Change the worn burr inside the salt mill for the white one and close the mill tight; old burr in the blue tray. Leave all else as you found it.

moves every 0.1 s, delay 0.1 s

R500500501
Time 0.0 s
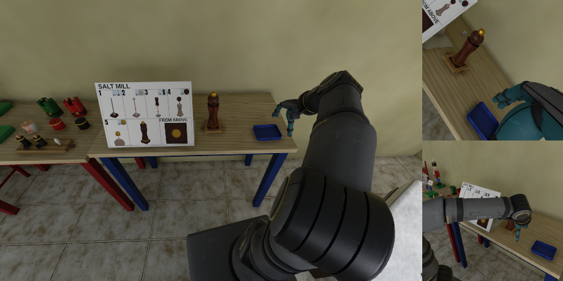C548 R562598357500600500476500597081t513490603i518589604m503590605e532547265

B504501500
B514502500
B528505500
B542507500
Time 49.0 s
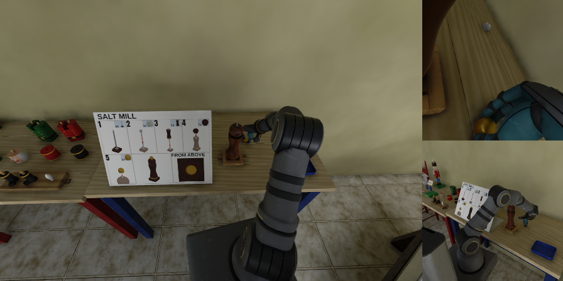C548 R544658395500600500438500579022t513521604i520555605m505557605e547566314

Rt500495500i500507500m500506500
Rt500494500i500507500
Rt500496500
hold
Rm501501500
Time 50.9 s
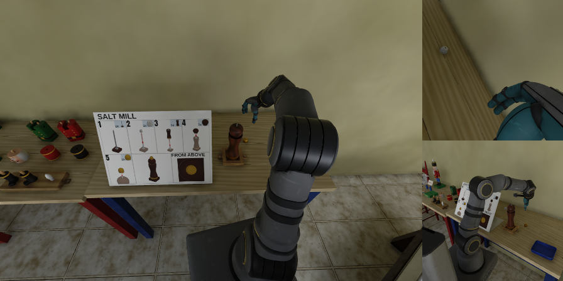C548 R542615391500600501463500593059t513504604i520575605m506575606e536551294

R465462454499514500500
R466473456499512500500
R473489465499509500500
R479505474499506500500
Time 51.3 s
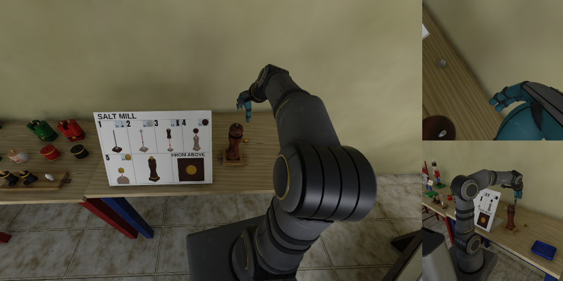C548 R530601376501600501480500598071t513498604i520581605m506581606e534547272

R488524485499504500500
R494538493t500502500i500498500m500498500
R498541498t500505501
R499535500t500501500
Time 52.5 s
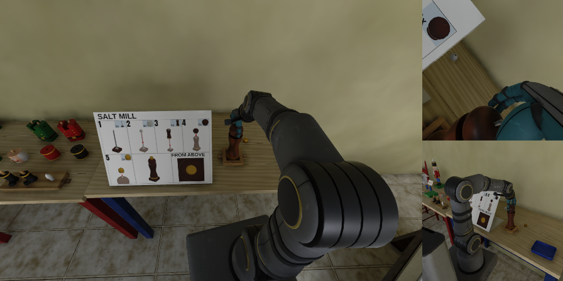C548 R526615371501600500484500599059t513503604i520574605m505574605e534547270

Rt500506500i500496500m500495500
Rt499500500i500501500m500495500
Rt500504500i500498500m500498500
Rt501512500i499494500m500496499
Rt501521498i499491499m500492498
Rt501521498i499491499m500491498
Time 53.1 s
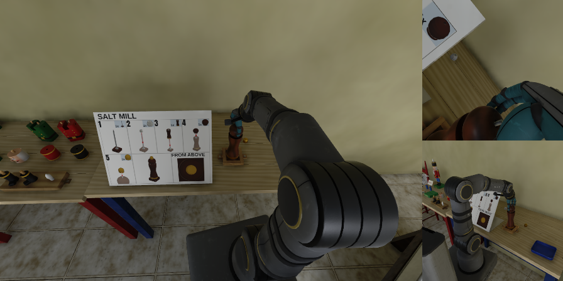C548 R526615371501600500484500599051t513507605i520570606m505570605e534547270

Rt501521497i499490499m500490498
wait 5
R500499502
hold
hold
hold
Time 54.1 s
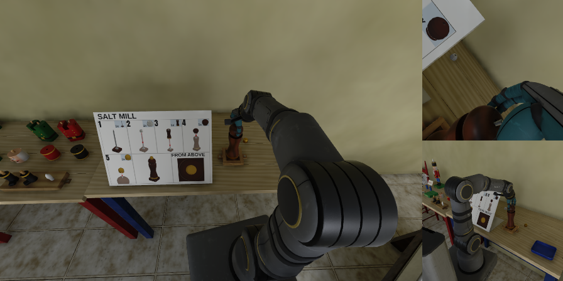C548 R526615371501600500484500599049t513508604i520569605m505570605e534547271

hold
R501492500
R501481500
R501464501
R500451501
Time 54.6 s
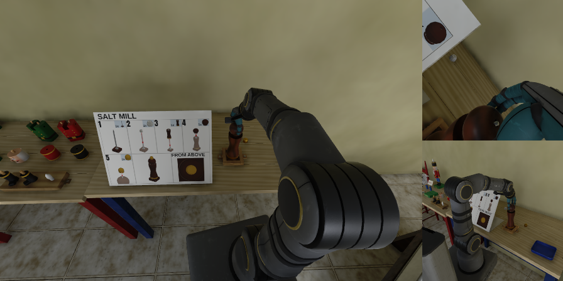C548 R526612371501600500484500599049t513508604i520569605m505570605e534547270

R501444501
R503446501
R508459502
R514476504
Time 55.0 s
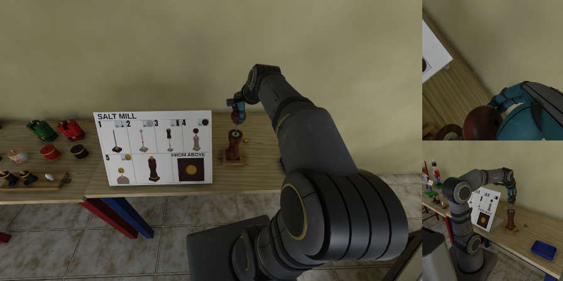C548 R526594371501600500484500599049t513508604i520570605m505570605e534547268

R523498506
R532516508
R541532510
R547542511
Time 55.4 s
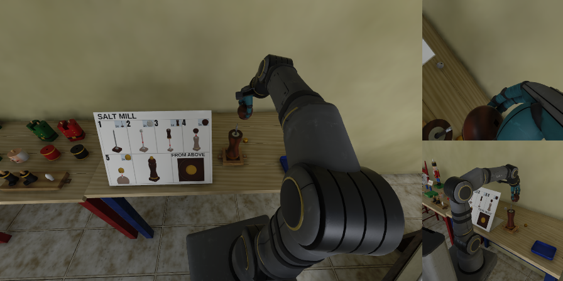C548 R533595373501600500484500599049t513508604i520570605m505570605e535547269

R551547511
R552550512501500500500
R549554511
R544558510
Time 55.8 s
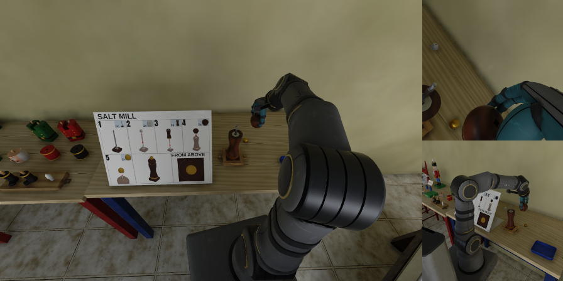C548 R548609376500600500484500599049t513508604i520570605m505570605e535547276

R534563507
R525567505
R515570503
R508571502
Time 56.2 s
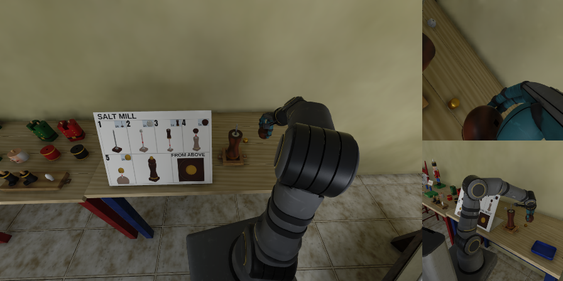C548 R559628379500600500484500599049t513508604i520570605m505570605e537549287

R503565500500500500500
R501555500
R500540499
R500527500t500515499i500492500m500492499
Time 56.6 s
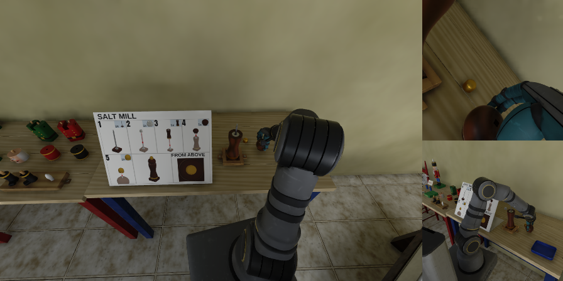C548 R560648379500600500484500599049t513508604i520570605m505570605e540553297

R500515500t500505500i500497500m500497500
R500507500t500499500i500501500m500501500
Rt500499500m500501500
Rt500499500i500502500m500502500
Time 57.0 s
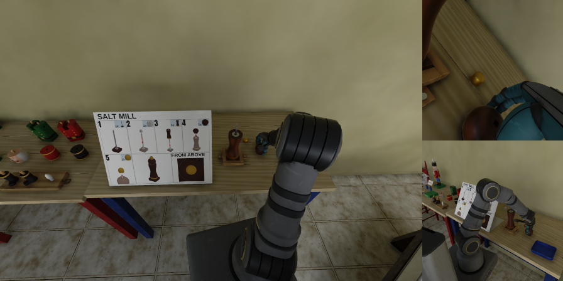C548 R560654379500600500484500599053t513506605i520571606m505571605e542555300

Rt500498500i500502500m500502500
Rt500495500i500506500m500506500
hold
hold
Rt500499500
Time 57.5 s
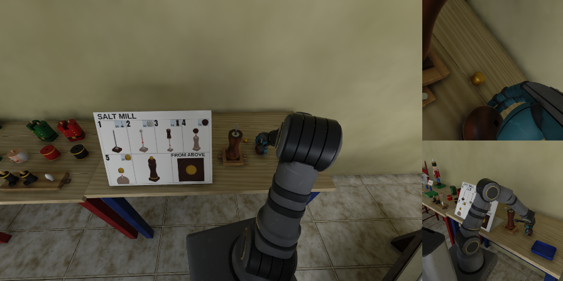C548 R560654379500600500484500599062t512502605i520576606m505576605e543555300

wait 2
R500491500500501500500t500499500i500501500m500501500
R500479500t500498500i500503500m500503500
R500461500500502500500
R498446500500503500500t500497500i500503500m500503500
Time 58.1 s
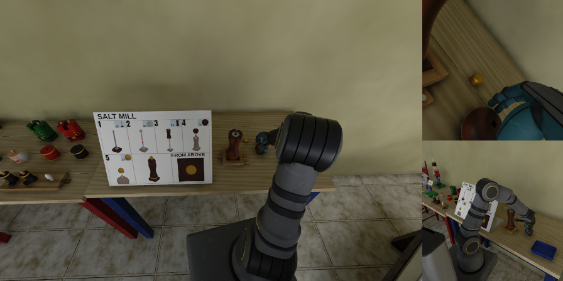C548 R560652379500600500485500599066t512500605i520578606m505579605e542554299

R492437499500505500500
R482435496499505500500
R468442493499505500500i500501500
R454450490499505500500
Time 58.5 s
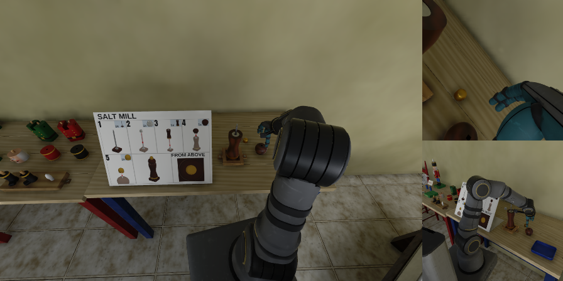C548 R557632378500600500489500599072t512497604i520581606m505581605e536549286

R442460487500505500500
R437466486500505500500
R439474487500505500500
R446482489500504500500
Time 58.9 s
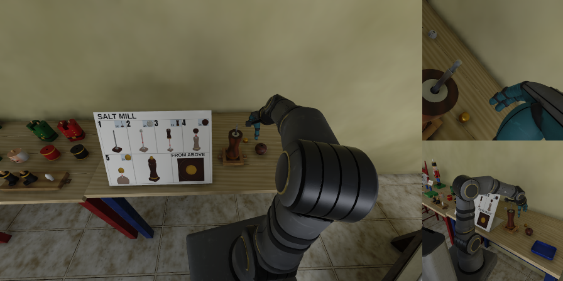C548 R542620375500600500493500600073t512497604i520582606m505581605e535547276

R459497492500503501500
R472511494500502501500t500502500i500498500m500498500
R484522497t500503501i500499500m500499500
R492525499t501509501i499497501m500496500
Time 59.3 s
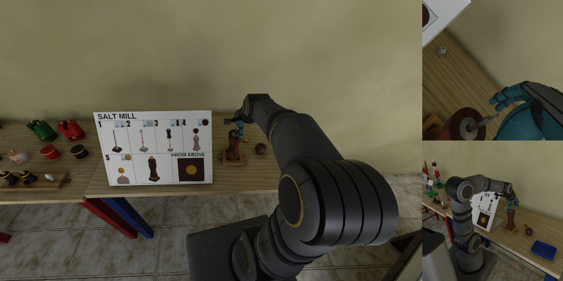C548 R528617372500600501497499600072t512497605i520582606m505581605e534547271

R498520500t500501500i500501500m500499500
Rt500506500i500497500m500497500
Rt500496499i500501499m500501500
Rt500499500m500498500
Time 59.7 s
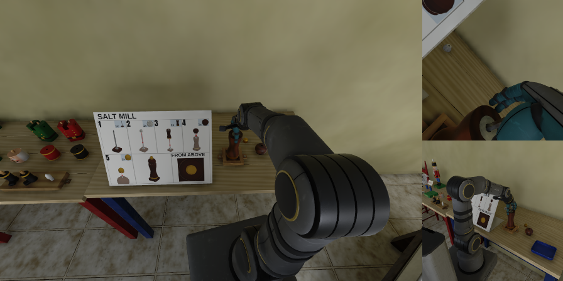C548 R526623371500600500497500600065t513502605i520580606m505579605e534547273

Rt500505500i500498500m500495500
Rt500503500i500495500m500495500
Rm500495500
Rt500502500i500496500m500495500
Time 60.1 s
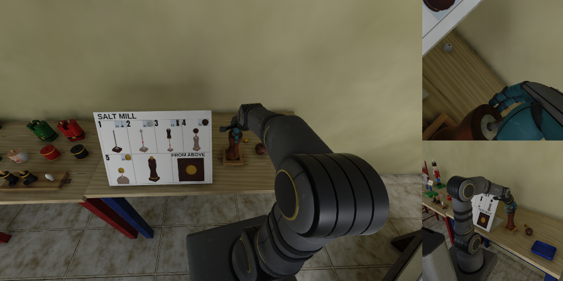C548 R526624371500600500497500600059t513505605i520578606m505574605e534547273

Ri500495500m500495500
Rm500495500
Rt500497500i500496500m500500499
Ri500495500m500501500
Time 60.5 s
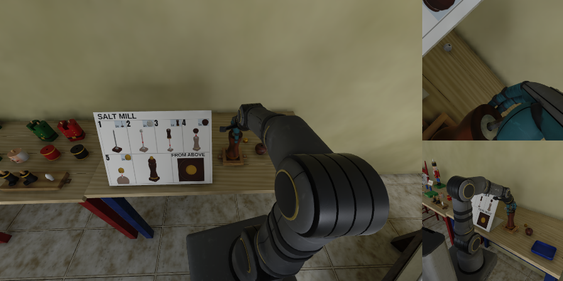C548 R526624371500600500497500600054t513505605i520572605m505570606e534547273

Ri500495500
Rt500498499i500495500
Rt500502500i500499500m500498500
Rt500509500i500497499m500495499
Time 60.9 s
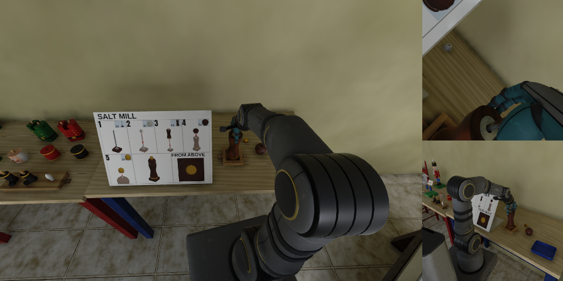C548 R526624371500600500497500600055t513501605i520567606m505571606e534547273

Rt501516500i499494499m500492498
Rt501515500i499492499
Rt501516499i499489499m500491499
hold
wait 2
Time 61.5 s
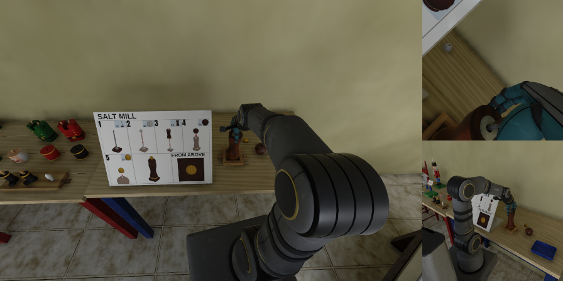C548 R526624371500600500497500600050t513504605i520567605m506567605e534547273

R500491500
R500480500
R500462501
R500447500
R500434501
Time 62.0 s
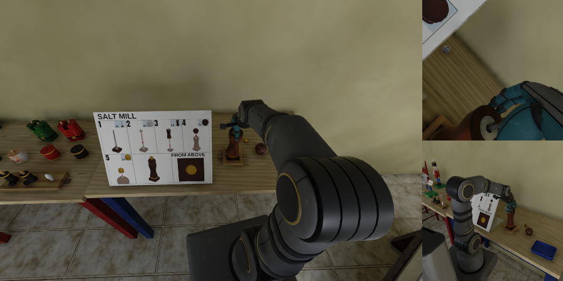C548 R526619371500600500497500600050t513504605i520566605m506567605e534547271

R500427500
R500424500
R500423500
R500423500
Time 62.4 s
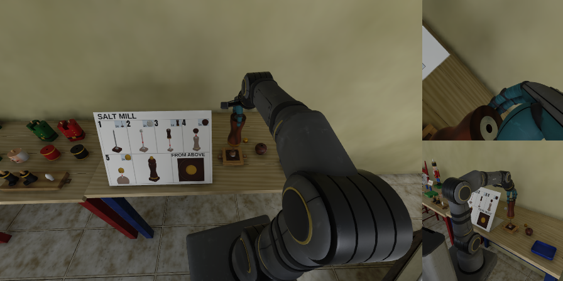C548 R526598371500600500497499600050t513504605i520566605m506567605e535547267

R501426501
R501434503
R502446505
R503466511
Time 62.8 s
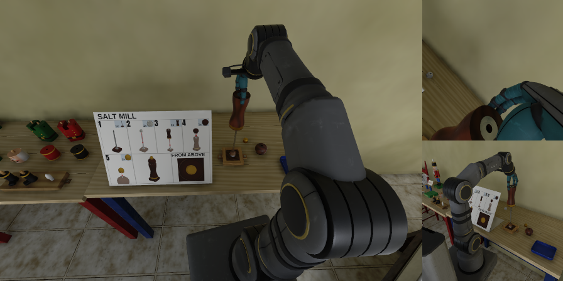C548 R526575371500600500497500600050t513504605i520566605m506567605e534547269

R506486519
R509509529
R511527539
R513540546
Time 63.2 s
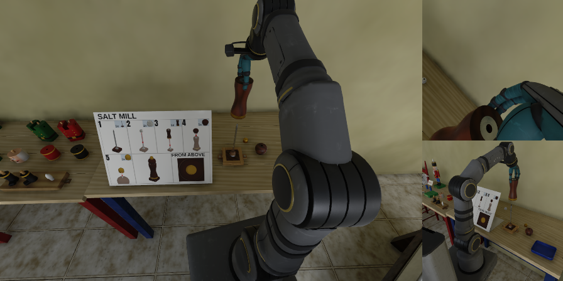C548 R527568376500600500497500600050t513504605i520566605m506567605e533547276

R514547551
R516550553
R517552554
R517552555
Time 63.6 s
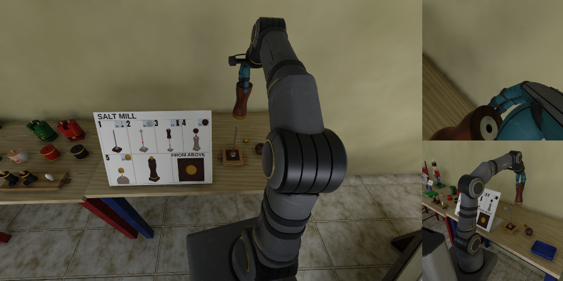C548 R531583393500600500497500600050t513504605i520566605m506567605e532550292

R516553554
R515554552
R514557547
R511562536
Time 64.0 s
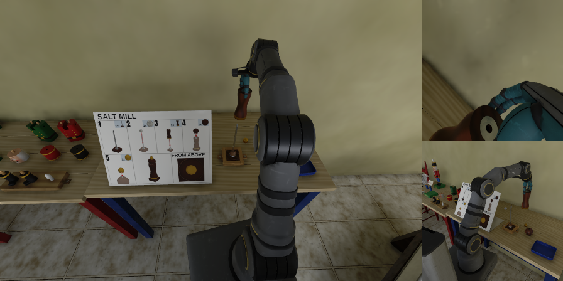C548 R536597407500600500497500600050t513504605i520566605m506567605e533556303

R507566524
R504564513
R501557505
R500543501
